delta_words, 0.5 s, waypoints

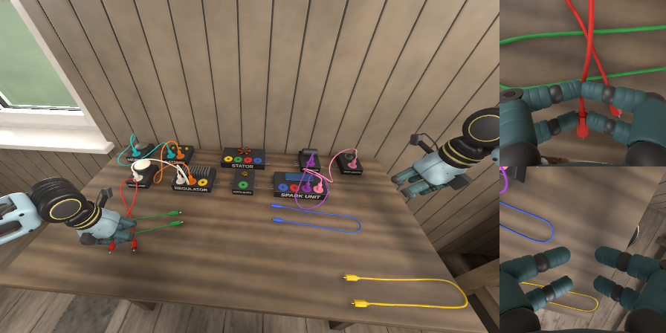R 413 381 320, -5 98 17, 97 0 26, 22, tips 19 -19 109, 19 19 109, -19 19 109, -19 -19 109. L -369 509 257, -1 99 16, 100 -1 8, 0, tips 19 4 107, 19 -6 108, -19 -11 106, -19 10 106. Base. Camera 527, 0 68 74, 100 0 0

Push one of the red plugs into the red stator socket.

R near 1 tipaway 0 open 1t500500500i500500500m500500500r500500500 L up 184 away 37 tipaway 18 cw 9 tipright 4t500486486i500521476m500520481r500480481 B500500500
